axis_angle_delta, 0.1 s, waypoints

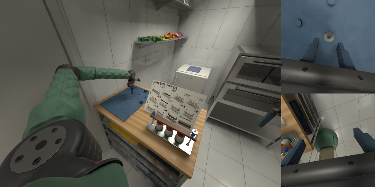R 670 -213 1200, 0 0 -100, 0 -100 0, 110. L 710 715 961, 0 0 -100, -61 -79 0, 41. Base. Head 42 34. Camera 128 63 1542, 61 55 -57, 67 -74 0

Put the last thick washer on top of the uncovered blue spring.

right position: 0.0 0.0 0.0; rotation: 0.73 -0.68 -0.08 0.1
left position: 0.0 -0.2 0.1; rotation: -0.97 0.07 -0.24 0.3
base: 0.0 0.0 0.0
head: -0.2 0.0
